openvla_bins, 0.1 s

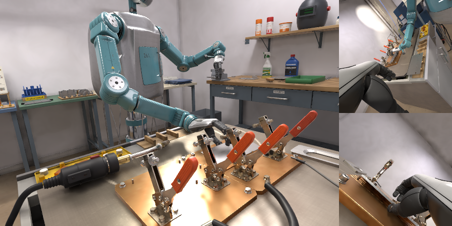R 184 111 710, 47 80 -38, 38 -57 -73, 21, tips 16 42 125, 20 79 123, 3 78 124. L 293 -219 1264, 3 100 7, 17 -8 98, 96, tips 15 12 123, 21 -106 124, 4 -106 125. Base. Camera 1119, -6 -97 -24

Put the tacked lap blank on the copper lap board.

127 128 130 128 128 128 45 128 128 128 128 128 128 128 128 128 128 128 128 128 128 128 255 128 128 128 128 128 128 128 128 128 128 128 128
